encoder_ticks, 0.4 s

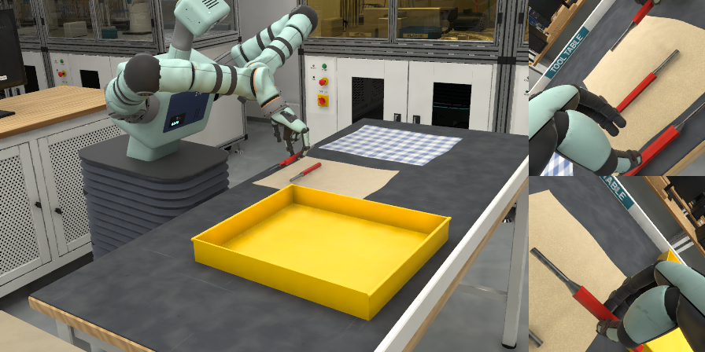R joints 129 63 -97 108 93 -76 100, 631 -115 841, 0 0 -100, 100 2 0, 9, tips 12 27 104, 18 47 105, 3 48 105. L joints 143 52 -104 129 95 -85 137, 497 38 822, 0 0 -100, -100 0 0, 29, tips 13 -19 105, 18 -60 105, 4 -60 105. Torso joints 66. Base. Camera 1373 -1294 1289, -55 76 -34, 82 57 -5
3519,2770,945,3273,3106,1178,3184,9,12,27,104,18,47,105,3,48,105,3670,2635,861,3518,3131,1080,3612,29,13,-19,105,18,-60,105,4,-60,105,66,0,0,2048

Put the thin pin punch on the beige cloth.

3521,2771,945,3275,3107,1177,3184,0,14,43,99,17,38,101,3,43,102,3599,2584,821,3524,3025,1071,3700,29,13,-19,105,18,-61,105,4,-60,105,65,0,0,2048
